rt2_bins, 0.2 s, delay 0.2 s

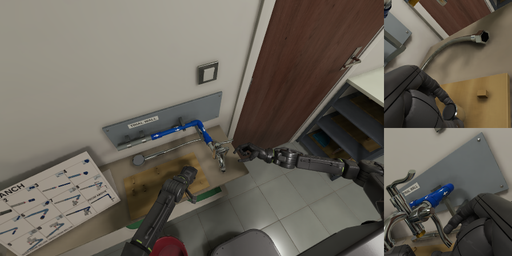R 479 -27 143, 1 97 -23, 98 4 19, 16, tips 12 20 104, 13 59 105, 5 37 62, -8 34 56, -18 33 50. L 505 174 24, 10 -13 -99, -64 75 -16, 10, tips 13 -24 104, 13 -56 105, 5 -37 57, -8 -33 51, -17 -33 46. Base. Camera 229 274 826, 55 -21 -81, -38 -93 -2

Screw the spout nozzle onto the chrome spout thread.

0 128 128 128 128 128 128 207 128 128 128 128 128 128 128 128 128 128 128 128 128 128 128 127 129 133 130 125 126 255 128 128 128 128 128 128 128 127 128 128 128 128 128 127 128 128 128 128
